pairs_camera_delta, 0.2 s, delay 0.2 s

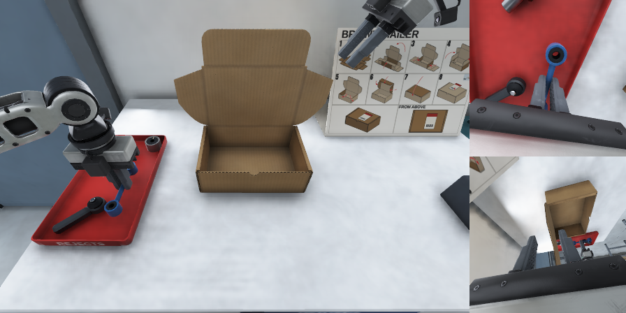R 242 -213 439, -50 61 62, -1 71 -70, 38. L -253 61 470, 0 70 71, 100 -2 2, 9. Base. Head 0 45. Camera 1222, 0 -70 -71

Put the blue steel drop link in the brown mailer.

R: position x=+0 y=+0 z=+0 | L: position x=+46 y=-65 z=-49 rotation rx=+0.0 ry=+3.9 rz=+3.9 grip=-9 | base forward=+0 left=+0 turn_left=+0.0
